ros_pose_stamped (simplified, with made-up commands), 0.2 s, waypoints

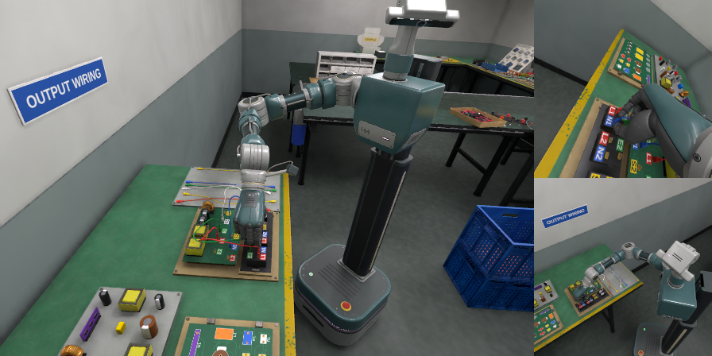R 599 36 877, -4 13 -99, 74 67 5, 4, tips 15 33 124, 16 59 125, 6 43 74, -10 41 65, -22 40 58. Base. Camera 942 457 1425, -55 -64 -54, -78 62 5
pose: {position: {x: 0.5988, y: 0.0364, z: 0.8771}, orientation: {x: -0.403, y: -0.913, z: -0.049, w: 0.046}}
gripper: {position: 0.0036}
thumb: {thumb_x: 0.0149, thumb_y: 0.0327, thumb_z: 0.1240}
index: {index_x: 0.0158, index_y: 0.0592, index_z: 0.1246}
middle: {middle_x: 0.0064, middle_y: 0.0434, middle_z: 0.0743}
ring: {ring_x: -0.0097, ring_y: 0.0407, ring_z: 0.0645}
little: {little_x: -0.0217, little_y: 0.0402, little_z: 0.0585}
base: {forward: 0.0000, left: 0.0000, turn_left: 0.000}

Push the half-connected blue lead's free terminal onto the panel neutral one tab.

pose: {position: {x: 0.5986, y: 0.0362, z: 0.8767}, orientation: {x: -0.403, y: -0.913, z: -0.050, w: 0.045}}
gripper: {position: 0.0054}
thumb: {thumb_x: 0.0149, thumb_y: 0.0329, thumb_z: 0.1240}
index: {index_x: 0.0149, index_y: 0.0627, index_z: 0.1250}
middle: {middle_x: 0.0064, middle_y: 0.0432, middle_z: 0.0745}
ring: {ring_x: -0.0097, ring_y: 0.0407, ring_z: 0.0660}
little: {little_x: -0.0217, little_y: 0.0392, little_z: 0.0595}
